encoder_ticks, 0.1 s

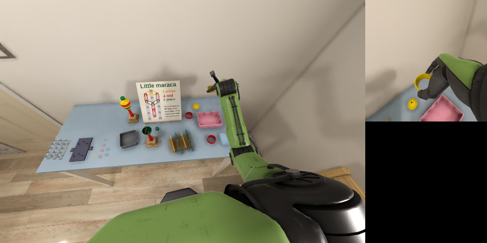R joints 25 20 103 -80 77, 639 -306 241, 56 28 -78, 45 -89 0, 34, tips 15 13 125, 15 79 125, 6 45 63, -10 43 55. Torso joints 749. Base. Head -12 55. Camera 121 -15 713, 56 -12 -82, -21 -98 0
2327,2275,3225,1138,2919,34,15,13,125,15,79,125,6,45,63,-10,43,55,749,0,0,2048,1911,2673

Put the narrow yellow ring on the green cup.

2333,2268,3245,1114,2913,19,16,25,123,16,66,124,6,45,63,-10,43,56,749,0,0,2048,1911,2673
